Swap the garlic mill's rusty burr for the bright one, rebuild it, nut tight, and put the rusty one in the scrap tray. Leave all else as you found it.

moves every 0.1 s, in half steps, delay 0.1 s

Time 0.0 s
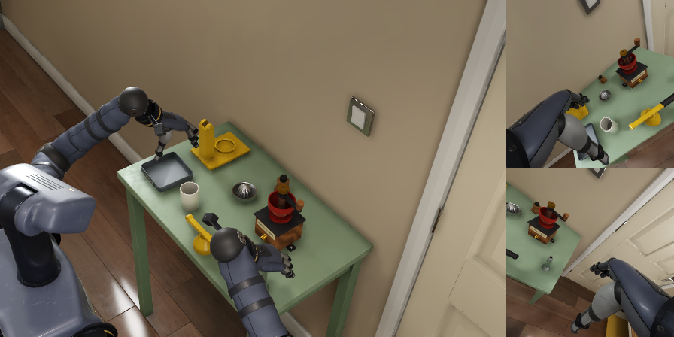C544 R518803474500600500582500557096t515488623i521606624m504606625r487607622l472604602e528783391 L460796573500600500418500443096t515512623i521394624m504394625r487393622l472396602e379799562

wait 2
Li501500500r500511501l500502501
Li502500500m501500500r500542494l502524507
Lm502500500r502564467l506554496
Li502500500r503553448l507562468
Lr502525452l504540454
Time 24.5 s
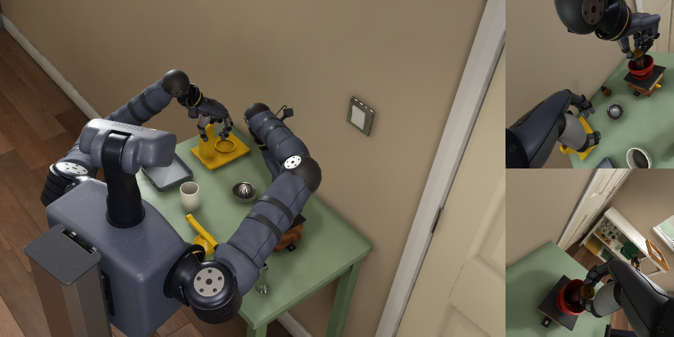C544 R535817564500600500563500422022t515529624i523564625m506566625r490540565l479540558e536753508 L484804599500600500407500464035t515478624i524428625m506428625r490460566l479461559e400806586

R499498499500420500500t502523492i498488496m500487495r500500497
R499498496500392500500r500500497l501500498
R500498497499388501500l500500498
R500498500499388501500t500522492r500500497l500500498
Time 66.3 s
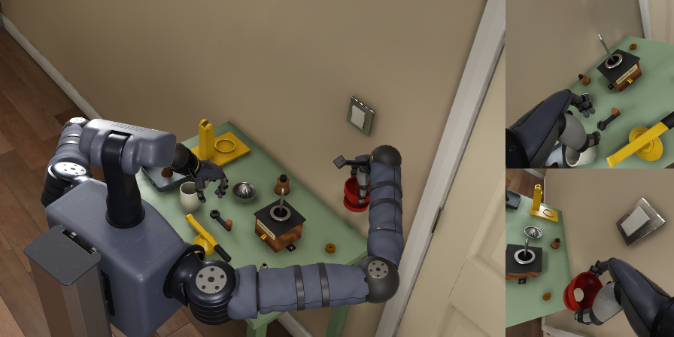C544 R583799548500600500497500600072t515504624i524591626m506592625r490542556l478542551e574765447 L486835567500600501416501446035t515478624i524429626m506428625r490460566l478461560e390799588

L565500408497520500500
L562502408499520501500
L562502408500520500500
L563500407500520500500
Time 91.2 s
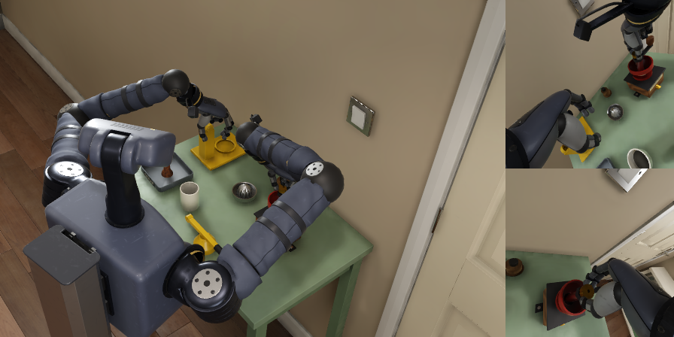C544 R535816563500600500598500482020t515528624i524562625m506564625r490543556l478542551e545747499 L484803599500600500406500465040t514481624i523426625m506426625r490459566l479460559e389788590

R500504497500612500500e449530554
R500502497500600500500t501514496i499494498m500494498e452518543
R500504497499570501500t500501500i500499500m500499500
R500502497499520501500t500499500i500502500m500501500
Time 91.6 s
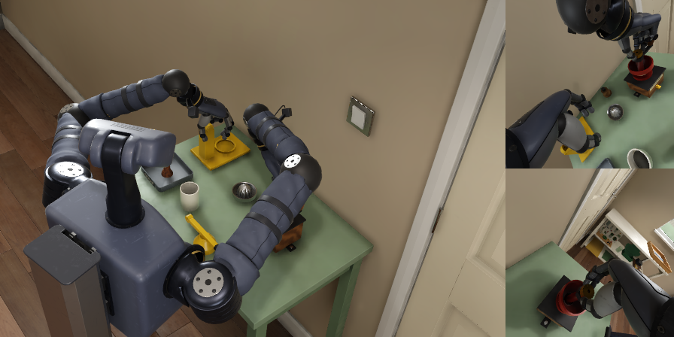C544 R535817563501600500564500423021t514527624i524562625m507564625r490543556l478542551e536751508 L484803599500600500406500465040t514481624i523426625m506426625r490459566l479460559e389788590

R499502499500452503500t501498500i500503500m500503500
R499502499500406503500t501497500i500504500m500504500e531460463
R499500499499390501500t500496500i500506500m500506500r500499502l500499501
R499498499500388500500i500506500r500498504l500498504
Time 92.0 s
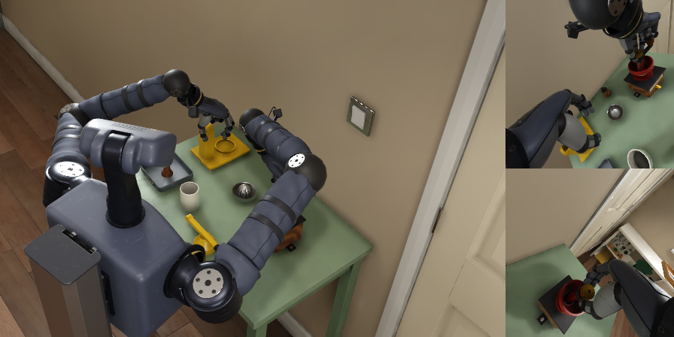C544 R535817563500600500590500457028t515523624i524566625m507568625r490543556l478542551e539747504 L485803599500600500406500465040t514481624i523426625m506426625r490459566l479460559e389788590

R499498499500386500500r500497505l501497504e553470433
R500500500500388500500t500499500r500499506l501499505
R500500500501388501500t500501500e559492422
R499498499500388503500r500500504l500500503
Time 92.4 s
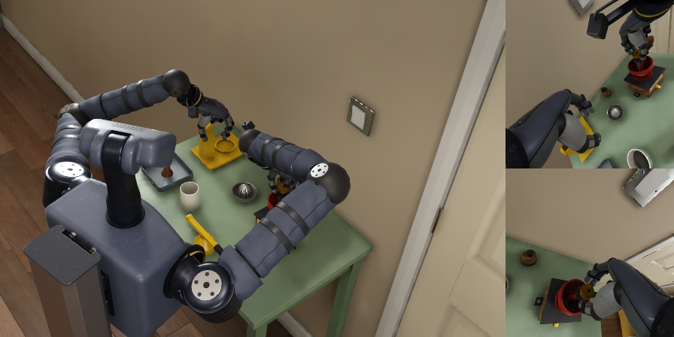C544 R535817563500600500587500549035t515521624i524571625m507571625r490541563l478540556e553741487 L485803599500600500406500465040t514481624i523426625m506426625r490459566l479460559e389788590

R500498497500388503500l501499502e559514414
R500500500501396501500r500500502l500500502
R501498501501410501500r500500502e533514441
R501500501501420501500r500500501l500500501
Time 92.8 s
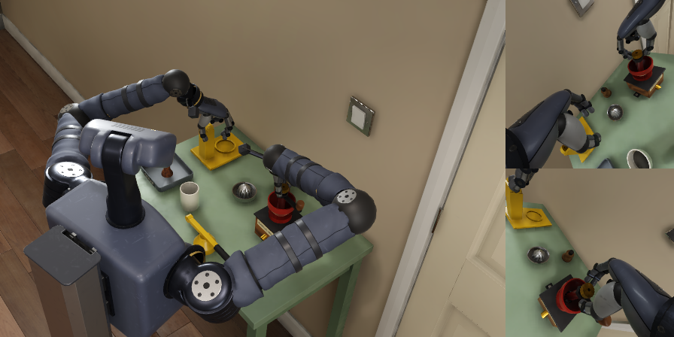C544 R534817563501600499536500593034t515522624i524571625m507571625r490540565l479539559e562744474 L485803599500600500406500465040t514481624i523426625m506426625r490459566l479460559e389788590

R501498501501426501500e519520471
R501500501501430501500
R503498503501432501500e524562488
R501500501500430503500e526592495
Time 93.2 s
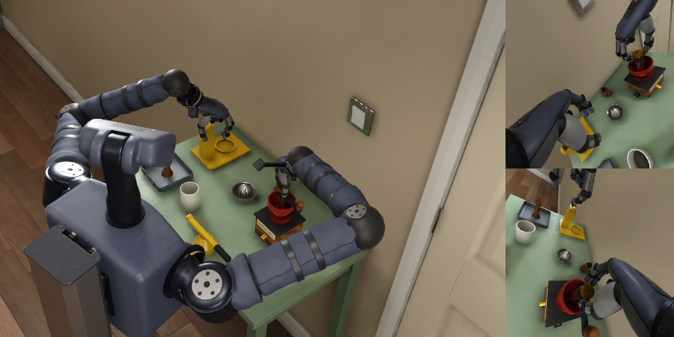C544 R534817563501600500483500598034t515522624i524571625m507571625r490540566l479539559e567748467 L485803599500600500406500465040t514481624i523426625m506426625r490459566l479460559e389788590

R503502500499424501500e517606512
R503502500500418500500e504602527
R501500499500410500500e490584548
R500500500500398500500
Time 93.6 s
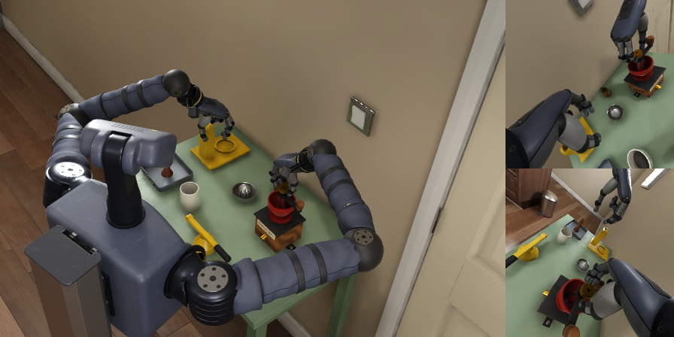C544 R535817563500600500432500573034t515522624i524571625m507571625r490540566l479539559e570768469 L485804599500600500406500465040t514481624i523426625m506426625r490459566l479460559e389788590

R499500501500390500500t500505500i500496500m500495500
R497500503500388500500e444502598
R499498501501386499500t500505500
R499498501500386497500t500504500i500496500m500495500
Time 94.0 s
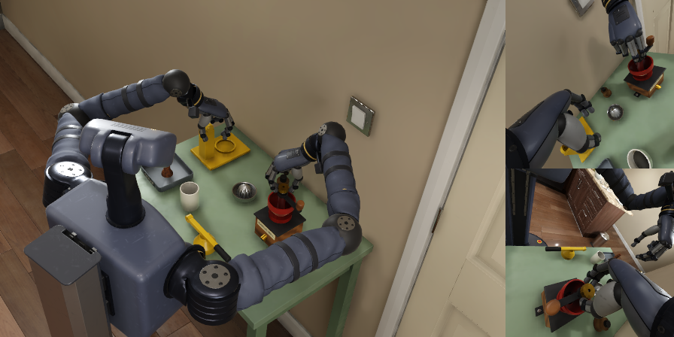C544 R535817563499600500400499502026t515526624i524568625m507567625r490540566l479539559e562776486 L485803599500600500406500465040t514481624i523426625m506426625r490459566l479460559e389788590

R497498500499404499500t500499500i500496500
R497498500497434497500m500501500
R501498499499486496500t500510497i499498499m500498498r500500499l500500499e490488512
R504498499499552496500t501521494i499495498m500494497r500500497l501500497
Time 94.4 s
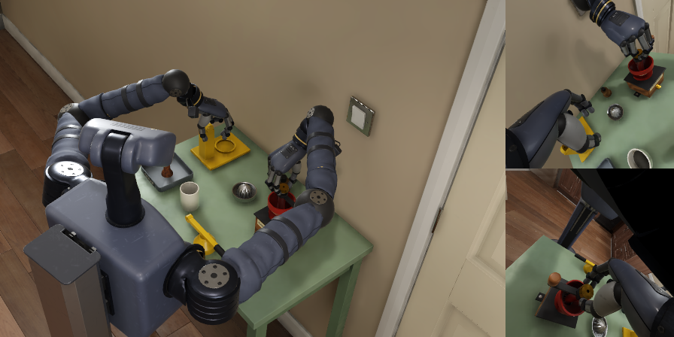C544 R534817563499600500416499446025t516525625i524565625m506565625r490540566l479539559e548774503 L484804599500600500406500465040t514481624i523426625m506426625r490459566l479460559e389788590

R504500499500598497500t501518496i499496499e574510421
R503500497501612499500t502513497m500496499r500500497
R500498497500614500500t504514496i499494498m499494498r500500497l501501497e572506396
R499498499500614500500t504516495i498492497m499492497
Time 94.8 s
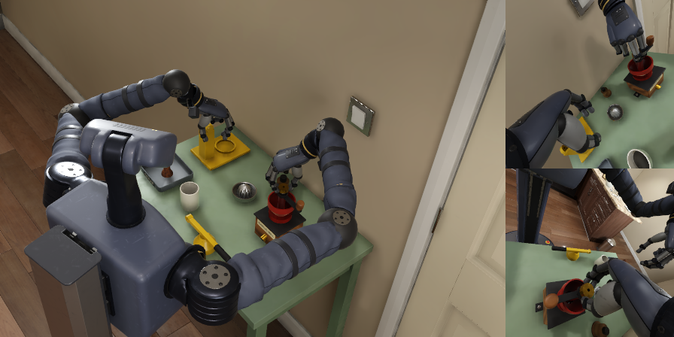C544 R535817563500600500401500511021t513529624i524566625m507565625r490540563l479539557e559775490 L485803599500600500406500465040t514481624i523426625m506426625r490459566l479460559e389788590

R499500499500610500500t505519494i498491497m499491497r500500497e548486405
R499498499503600500500t505521493i498490497m500490496r500500497l500500498e533466422
R499498499503592500500t505523492i499488497m500490496l500500498
R499498499501588501500r500501497l500500498e511448459
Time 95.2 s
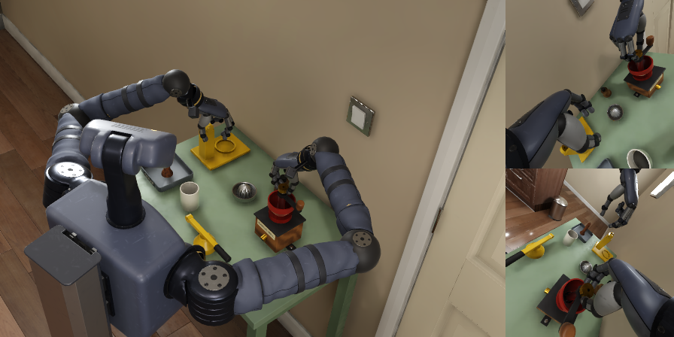C544 R535817563501600499436501577020t514529624i523566625m506564624r490540559l479540553e569772471 L485803599500600500406500465040t514481624i523426625m506426625r490459566l479460559e389788590

R497498500501584501500l500501498
R497498500501582499500
R497498500501580499500e490450507
R497498500500578500500t505523492r499501499l500501500
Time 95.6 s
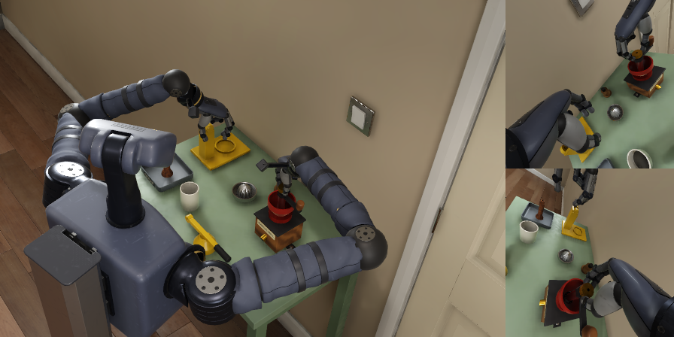C544 R535817563500600500492500600020t514530624i524565625m506564624r490541557l479541551e571762466 L485803599500600500406500465040t514481624i523426625m506426625r490459566l479460559e389788590

R497498500500582500500
R497498500499594499500e472474557
R499498501500604497500
R499500501500610497500e450478586
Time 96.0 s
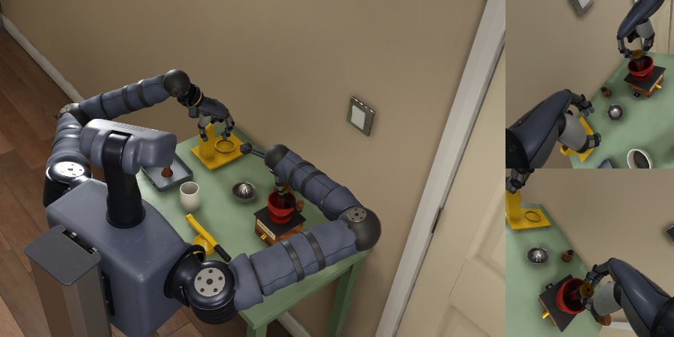C544 R535817563499600499554501584020t515530624i525566625m506564624r490542556l478542551e567756473 L485803599500600500406500465040t514481624i523426625m506426625r490459566l479460559e389788590

R499498501500614497500
R500498503500614497500
R500498503499614499500e439506580
R501500501499614499500e434500573
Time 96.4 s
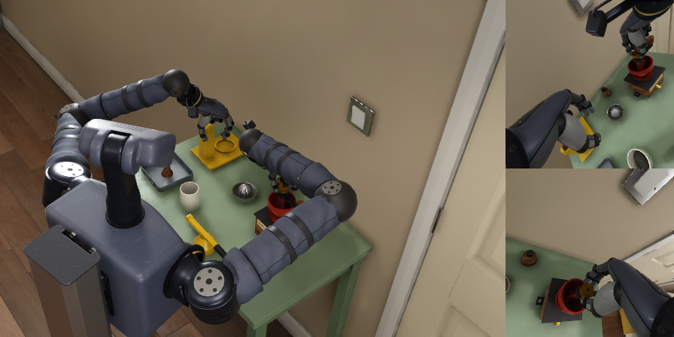C544 R534817563499600500598501518020t514529624i525565625m506564624r490542556l478542551e556754490 L485803599500600500406500465040t514481624i523426625m506426625r490459566l479460559e389788590

R501500501499614499500e426482567
R501500501500614497500t506524491r500501499e421470559
R501498501500604497500t504516495i498492498m500494498e431480546
R503498500500576497500t501504499i500498499m500498499r500500499
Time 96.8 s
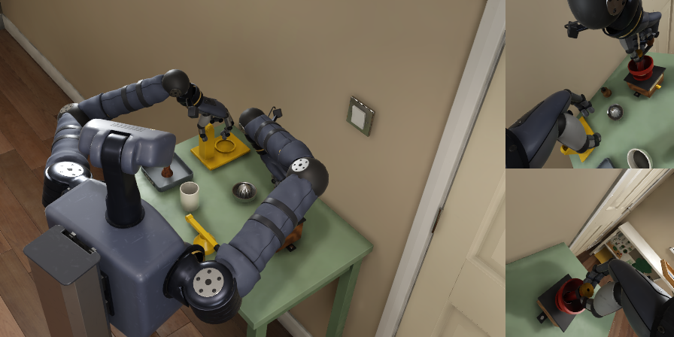C544 R534817563499600500579500439020t515529624i525565625m506563624r490542556l478542551e541751504 L484803599500600500406500465040t514481624i523426625m506426625r490459566l479460559e389788590

R503498500499546499500t499499500i500501500m500501500r500499500
R503498500500522500500t500498500i500502500m500502500
Rt501497500i500504500m500504500
Rt501495500i500505500m500505500r500500501l500500501
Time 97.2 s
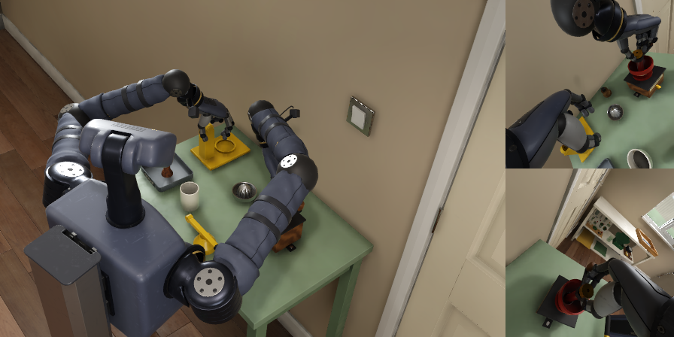C544 R534817563500600500558500418025t514526624i524567625m506566624r490542556l478542551e535752509 L485803599500600500406500465040t514481624i523426625m506426625r490459566l479460559e389788590

Rt501495500r500499502l501498503
Rt500497500i499502500m500503501r500499505l501498506
R500500500500498500500m500502501l500499504
R500500500500466500500l500499502e502474490
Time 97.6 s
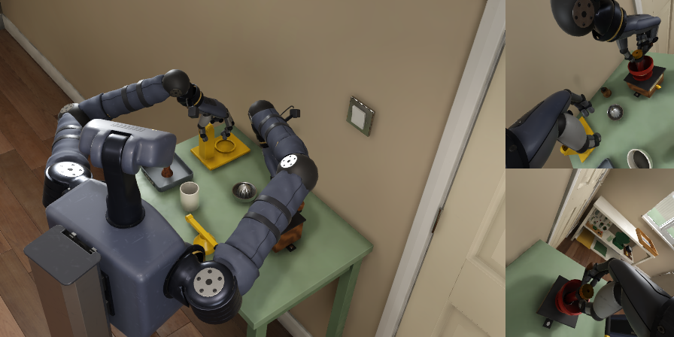C544 R535817563500600500558500418034t515522624i524571625m506570625r490540560l479540555e535752509 L485803599500600500406500465040t514481624i523426625m506426625r490459566l479460559e389788590

R500500500500422500500r500501504l500500502
R500498497500396500500
R500498497500390500500
R501498499500388500500r500500502l500500502
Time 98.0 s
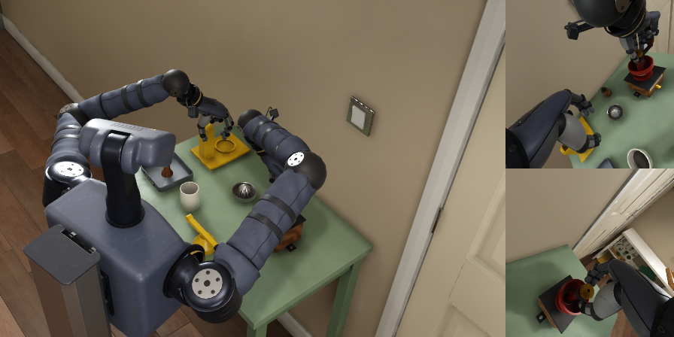C544 R535817563500600500593500464034t515521624i524571625m506571625r490541564l478540558e539746504 L484803599500600500406500465040t514481624i523426625m506426625r490459566l479460559e389788590

R500500500500388500500e554474432
R500500500501388501500r500499501
R499500499501390501500r500499501e560494418
R500500497501390501500l501500500
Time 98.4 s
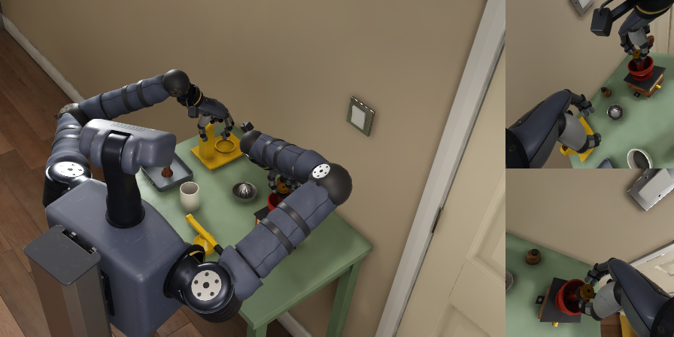C544 R534817563500600500584500554035t515521624i524571625m506571625r490540566l478539559e554741485 L485803599500600500406500465040t514481624i523426625m506426625r490459566l479460559e389788590

R501500499500388500500e557518418
R503500500500398500500
R503500500501414501500
R501500501500422503500
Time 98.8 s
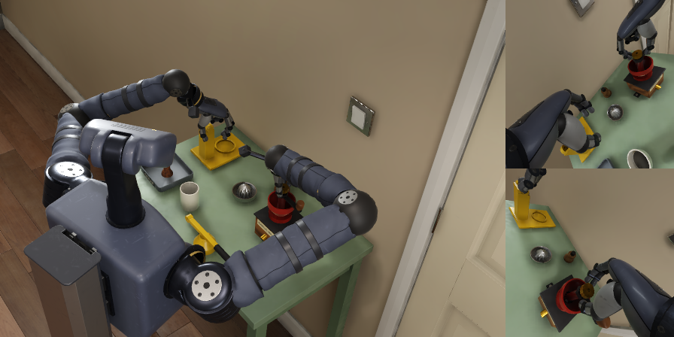C544 R534817563501600499532500595035t515521624i524571625m506571625r490540566l479539559e563744473 L485803599500600500406500465040t514481624i523426625m506426625r490459566l479460559e389788590

R501500501500426503500e519526474
R503500503501430501500
R503500503501430501500e521564491
R501500501500426500500e521594502
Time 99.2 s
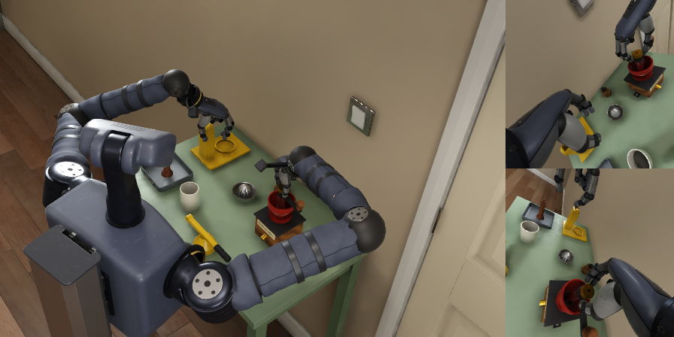C544 R534816563501600500478500598034t515521624i524571625m506571625r490540566l479539559e567750467 L485803599500600500406500465040t514481624i523426625m506426625r490459566l479460559e389788590

R501502499500422500500e512606519
R503502500499418501500e499602534
R501502499499406501500e482578559
R500502500500394500500t500503500i500498500m500497500
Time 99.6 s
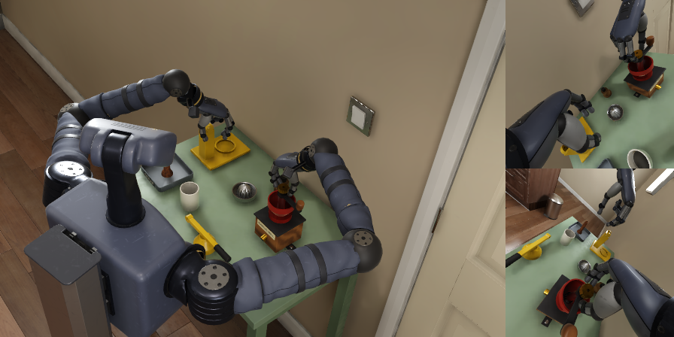C544 R535817563500600499427500569034t515522624i524571625m506571625r490540566l479539559e570770470 L485803599500600500406500465040t514481624i523426625m506426625r490459566l479460559e389788590

R499500501500388500500t500505500i500496500m500495500
R497498503500386500500m500495500
R499498501500386500500t500504500i500496500m500495500e427484603
R497498500500390497500t500504500i500496500m500500499
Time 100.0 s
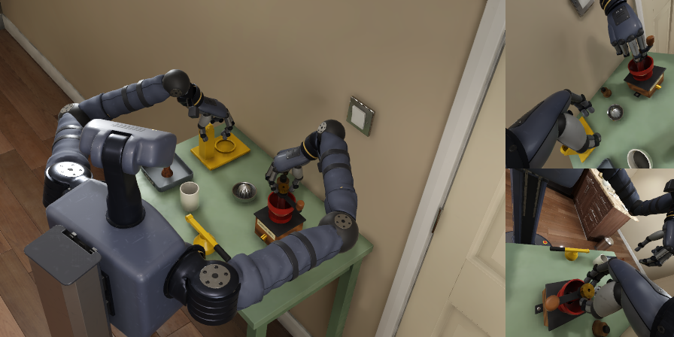C544 R535817563499600500400499493026t515526624i524568625m506567625r490540566l479539559e560777489 L485803599500600500406500465040t514481624i523426625m506426625r490459566l479460559e389788590

R500496500500416497500t500499500
R500496500500450497500t500503499i500501500m500498499
R500498500499514496500t500513497i499497499m500493499r500500498l500500499e509494495
R501500501499574496500t501523493i499492497m499488497r500500497l500500497
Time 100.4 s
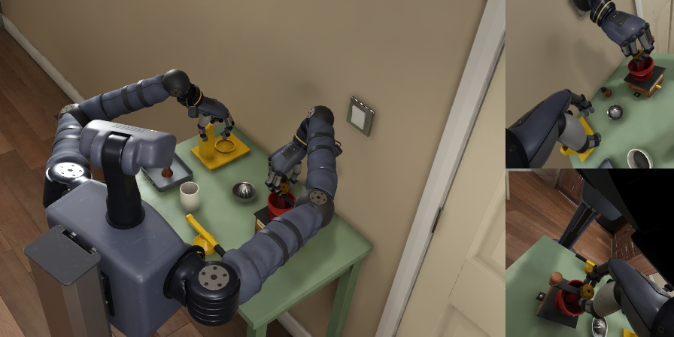C544 R534817563499600500416499446025t516525624i524565625m506566625r490540566l479539559e548774503 L485803599500600500406500465040t514481624i523426625m506426625r490459566l479460559e389789590

R501500499500606497500t502526492i499489497m499488496e579510409
R501498499501614499500m499487495r500500497
R501498499500614500500r500500497l501501498
R500498500500612500500t503524492i498490497l501501498e553492402
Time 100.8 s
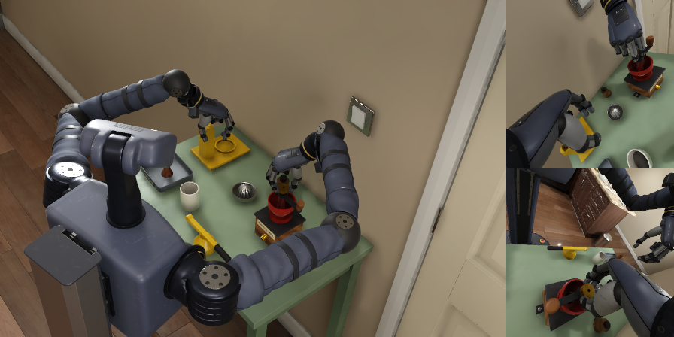C544 R535817563501600500402501520021t515528624i524564625m506564625r490540563l479539556e561776488 L485803599500600500406500465040t514481624i523426625m506426625r490459566l479460559e389788590

R500498500501604501500r500500497l501501498
R500498500503596500500r500500497l500500498e527460433
R500498500501590499500
R500498500501586499500r500501497l500500498
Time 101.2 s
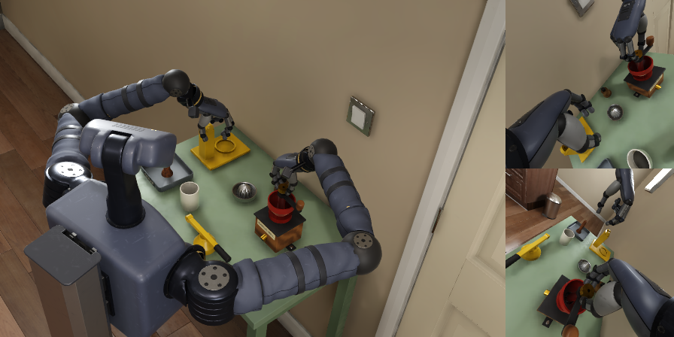C544 R535817563500600499441501581021t515528624i523564625m506564625r490540559l479540554e570772470 L485803599500600500406500465040t514481624i523426625m506426625r490459566l479460559e389788590

R500498500501582499500e500450483
R500498500501580499500e493442498
R500498500500578500500t503523492r499501499l500501499
R500498500500578500500
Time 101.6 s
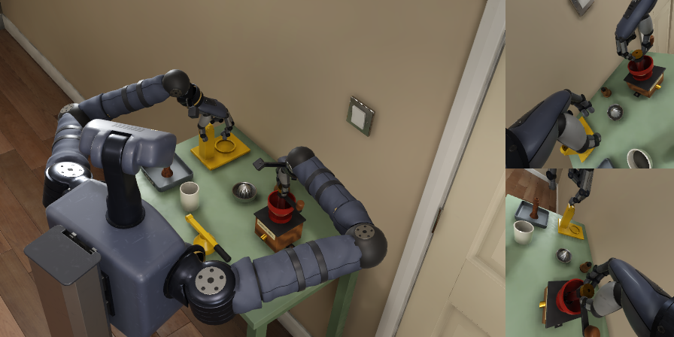C544 R534817563500600500505500600021t515528624i523564625m506564625r490541557l479541552e570760467 L485803599500600500406500465040t514481624i523426625m506426625r490459566l479460559e389788590

R500500500500588500500e481474541
R500500500500600500500i499491497r500502499
R500500500499608499500
R500498500499610499500e450486586
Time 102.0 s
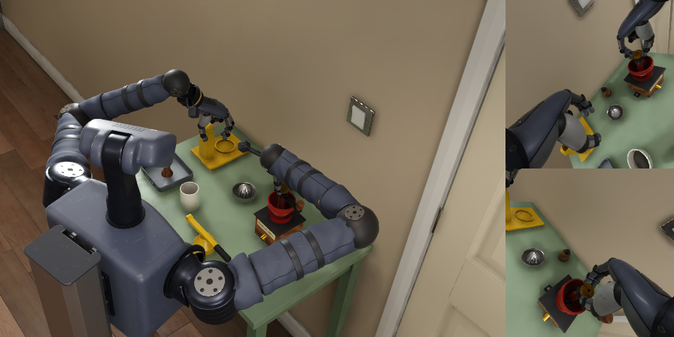C544 R535817563500600500561500579021t516528624i524564625m506564625r490542556l478542551e566756475 L485803599500600500406500465040t514481624i523426625m506426625r490459566l479460559e389788590

R500498500500612500500
R500500500500614500500e440502585
R500500500499614501500e437506579
R500500500497612500500e429486570
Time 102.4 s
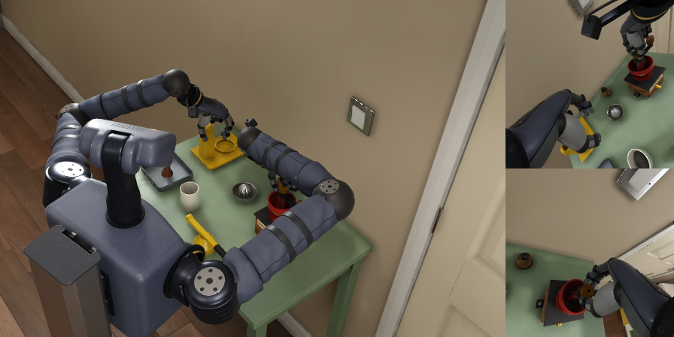C544 R535817563500600501600500509021t516528624i524564625m506564625r490543556l478542551e555755492 L485803599500600500406500465040t514481624i523426625m506426625r490459566l479460559e389788590

R501500499497612500500t501522493m500488495e421466562
R501500499500614500500t501521493m500489495e424470553
R500498500500594500500t500511497i499496499m500495498
R500498500500562500500t501500500i500501500m499500500
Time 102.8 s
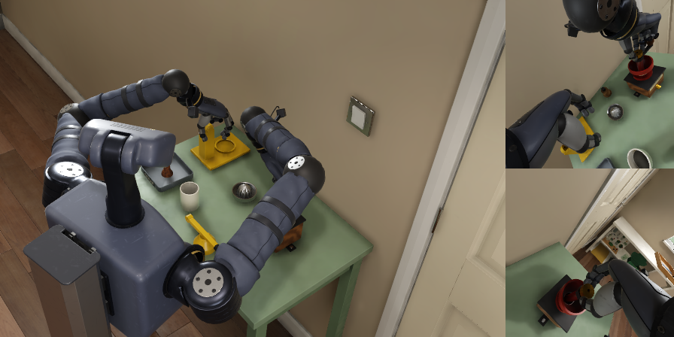C544 R535817563500600500574500433021t516528624i524564625m507564625r490543556l478542551e539750505 L484803599500600500406500465040t514481624i523426625m506426625r490459566l479460559e389788590

R501498499500504500500t501498500i500502500m499501500e496496501
R501500499501440501500t501497500i500503500m500502500e516466476
R500500497500400500500t501497500i500504500m500504500
R499498499500388500500t499496500i500504500m500506500r500498502l500499502
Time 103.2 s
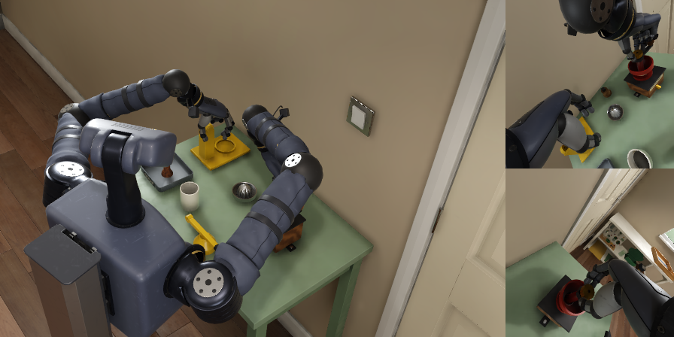C544 R535817563500600500582500443027t517525624i524566625m506566625r490543556l478542551e538749506 L485804599500600500406500465040t514481624i523426625m506426625r490459566l479460559e389788590

R500498500500388500500i500503500r500499504l501497503
R501500499500388500500t499498500i500502501m500503500r500497504l501498505e553472433
R499500499500388500500t499500500i500502501r500499506l500500504
R499500499499388501500r500499503l500500503e560490418
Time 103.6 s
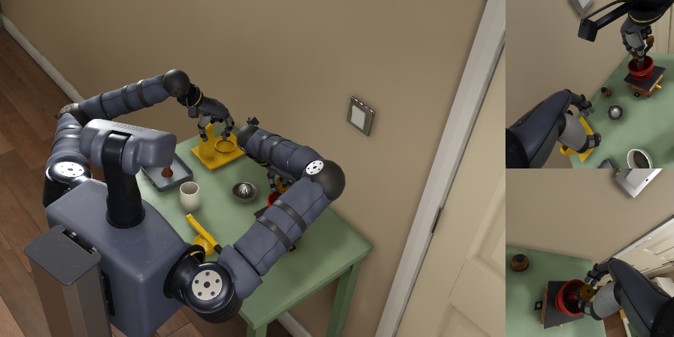C544 R535817563501600500597500523034t516522624i524570625m506572625r490541560l479539555e548742494 L485803599500600500406500465040t514481624i523426625m506426625r490459566l479460559e389788590

R499498499500388503500r500500502l500499502
R501500499501390501500r500500502l501499503
R501500499501398501500l500500502e549524426
R503500500501412501500r500500502e528510446
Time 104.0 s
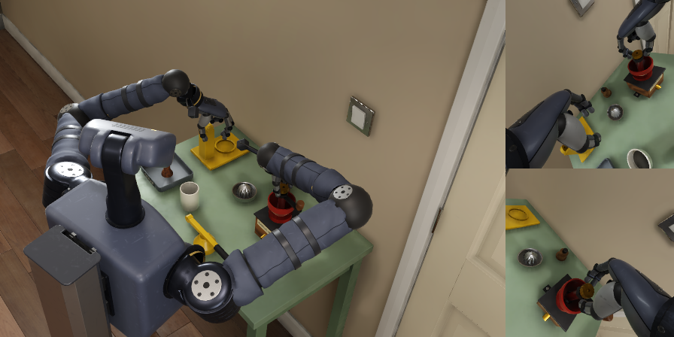C544 R534817563500600499541501591034t515522624i524571626m506572625r490540564l479539559e563745473 L485803599500600500406500465040t514481624i523426625m506426625r490459566l479460559e389788590

R501500501501420501500r500500502
R500500503501426501500
R501500501500432503500l501500500e516530485
R504500502500436503500
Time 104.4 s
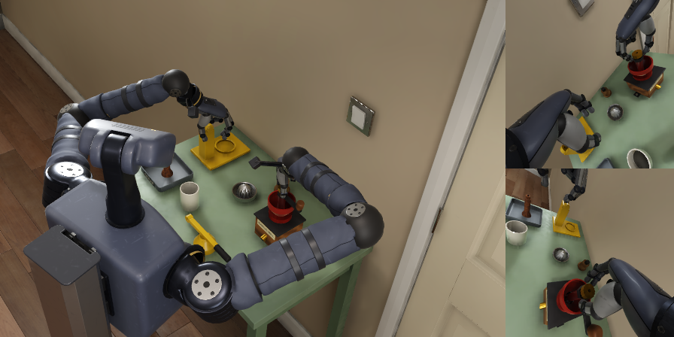C544 R534817563500600499486501599034t515522624i524571626m506572625r490540566l478539559e567749467 L485803599500600500406500465040t514481624i523426625m506426625r490459566l479460559e389788590

R503500500501434501500e514548500
R501500499500428500500
R500500500500422500500
R499502501500414500500
